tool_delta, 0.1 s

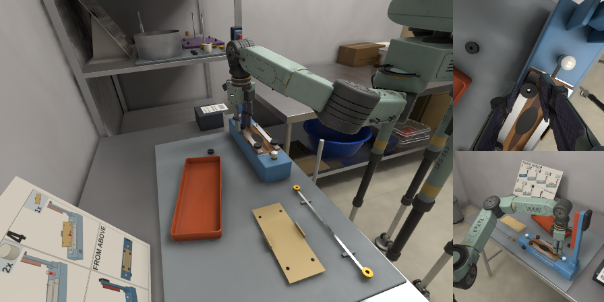R 34 375 742, 0 100 0, 74 0 67, 34. Base. Camera 1281, -3 55 84, 100 6 0

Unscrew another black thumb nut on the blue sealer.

R500500499500500521466 B500500500
